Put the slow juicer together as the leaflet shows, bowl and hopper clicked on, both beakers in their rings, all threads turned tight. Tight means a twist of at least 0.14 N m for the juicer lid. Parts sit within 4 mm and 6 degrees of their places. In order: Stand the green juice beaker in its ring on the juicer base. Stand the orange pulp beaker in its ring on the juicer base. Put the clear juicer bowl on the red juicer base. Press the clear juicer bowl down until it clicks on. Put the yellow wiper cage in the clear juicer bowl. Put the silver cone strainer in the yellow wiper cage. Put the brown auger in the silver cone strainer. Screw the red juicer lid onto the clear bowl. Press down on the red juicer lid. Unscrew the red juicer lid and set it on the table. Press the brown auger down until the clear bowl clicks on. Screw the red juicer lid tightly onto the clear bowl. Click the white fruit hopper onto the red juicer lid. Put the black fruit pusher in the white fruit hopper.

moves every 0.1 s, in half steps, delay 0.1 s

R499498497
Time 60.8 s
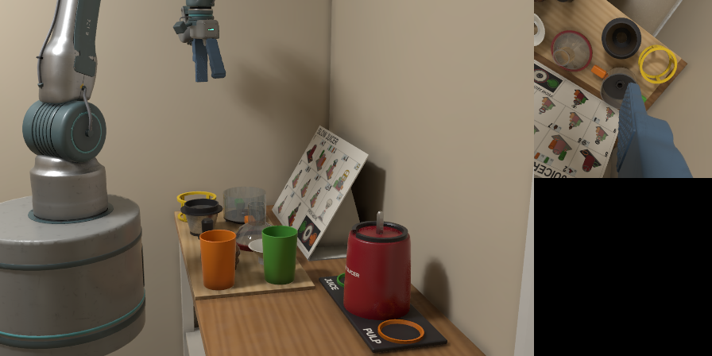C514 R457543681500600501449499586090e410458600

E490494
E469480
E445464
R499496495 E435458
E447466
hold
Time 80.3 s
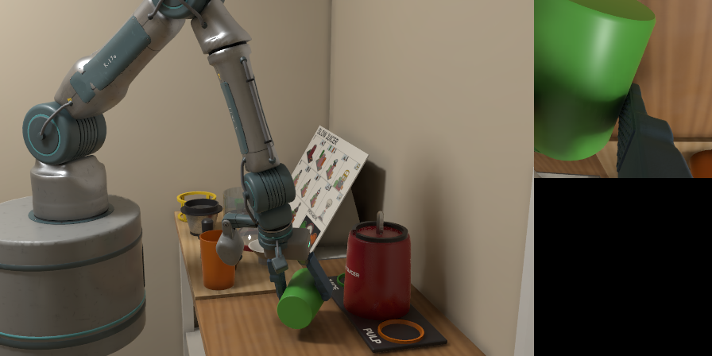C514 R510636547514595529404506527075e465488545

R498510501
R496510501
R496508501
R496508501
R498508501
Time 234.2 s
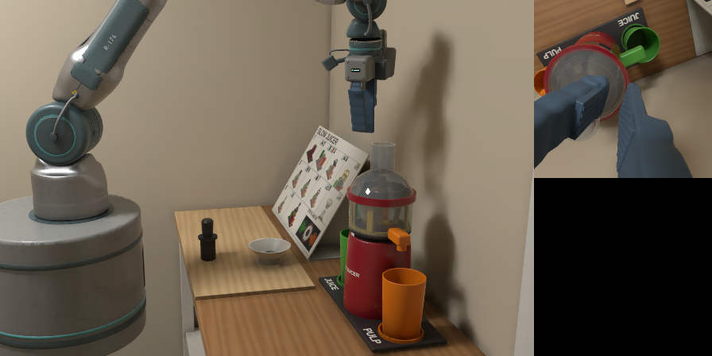C514 R548559576505599509541489590014e452471574

R432572555523476492500
R434574552525476493500
R434576551525476494500
R437578549528476494500
R437580547528476496500
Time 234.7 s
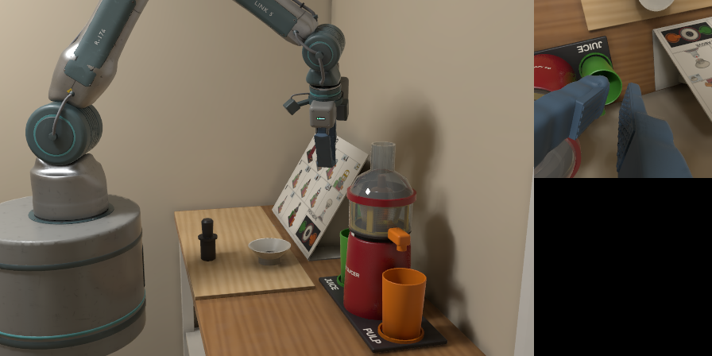C514 R531579590508595531521468593014e445467574

R439582546528474497500
R442584545526474498500
R444586543526476500500
R444586543524476501500
R448588538524478502500
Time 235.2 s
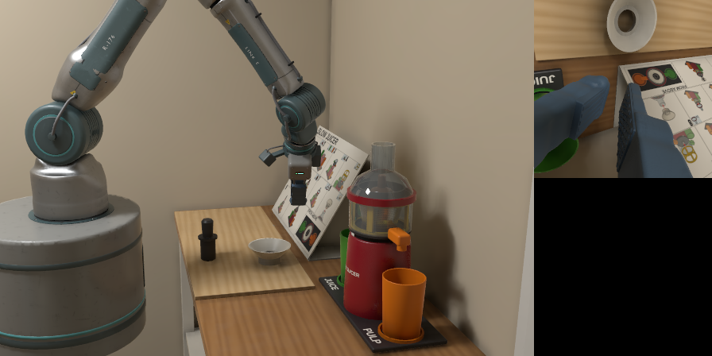C514 R516602602500585553500447585014e455474572

R453592534522480501500
R462592527520482502500
R467586520516484502500
R480568513512488502500
R486548508508494501500
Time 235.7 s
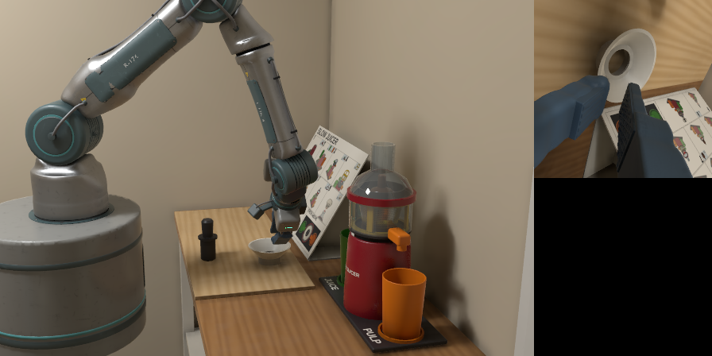C514 R506626610488573567487432572014e475492569

R493522503
R496506499
hold
hold
hold
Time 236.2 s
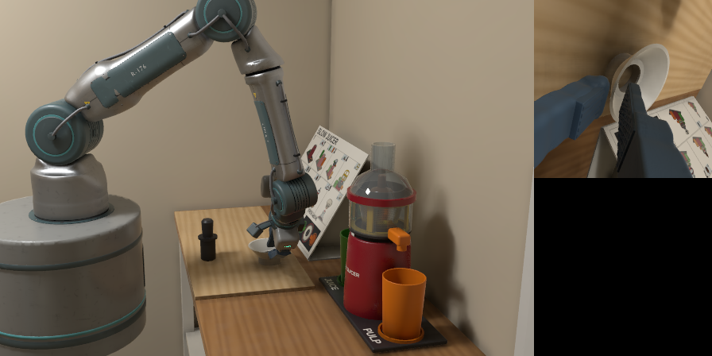C514 R504633611486571569486429569014e480498568

hold
R500496500
hold
R500498500
hold
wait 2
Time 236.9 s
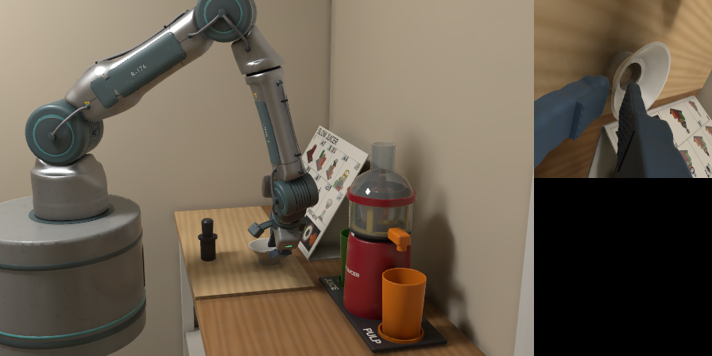C514 R505633610486571569486429569014e480499568

R494504507
R491514514
R491524525
R492528529
R492526527
R492518519
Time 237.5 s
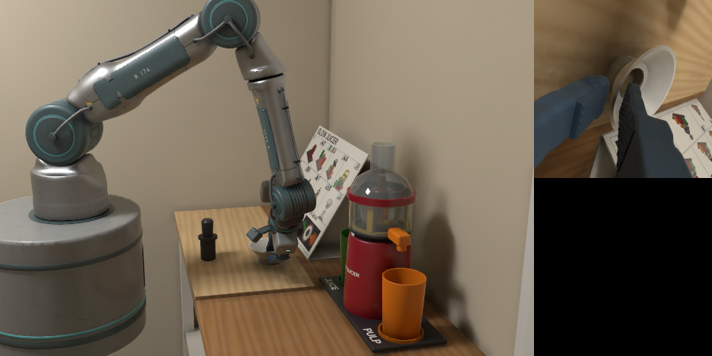C514 R504638615486571569486429569014e482502571

R494508509
hold
hold
R498498500500500500486
hold
hold
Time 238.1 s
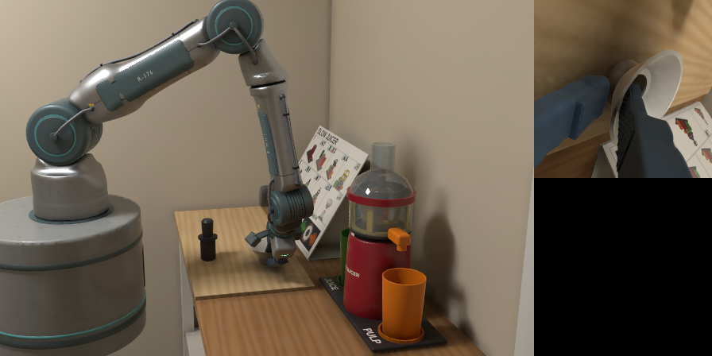C514 R503641617486571569486429569014e484504573

R498496502
hold
hold
hold
R498486502
R498472500
